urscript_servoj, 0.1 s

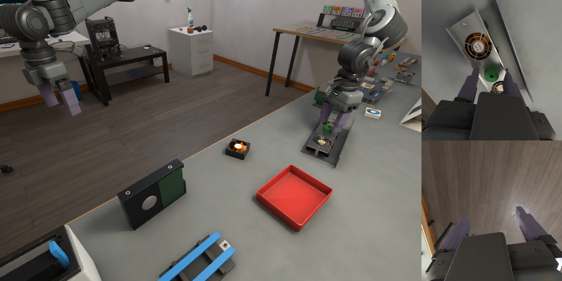R joints 25 -4 -9 60 1 -85 9, 562 -152 145, 0 0 -100, 0 -100 0, 94. L joints -41 42 16 88 -52 -33 -173, 144 530 66, 0 0 -100, 70 72 0, 49. Torso joints 746. Base. Camera 838 474 439, -70 -38 -61, -48 88 1
servoj([0.4355, -0.0782, -0.1623, 1.0414, 0.0221, -1.4836, 0.1583]) # right
rq_move(0) # right
servoj([-0.7200, 0.7295, 0.2760, 1.5362, -0.9044, -0.5757, -3.0148]) # left
rq_move(121) # left
set_torso([0.746])
set_base([0.000, 0.000, 0.0000])

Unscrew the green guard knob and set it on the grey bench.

servoj([0.4356, -0.0785, -0.1620, 1.0425, 0.0220, -1.4847, 0.1582]) # right
servoj([-0.7133, 0.7569, 0.2264, 1.5174, -0.8648, -0.5493, -3.0020]) # left
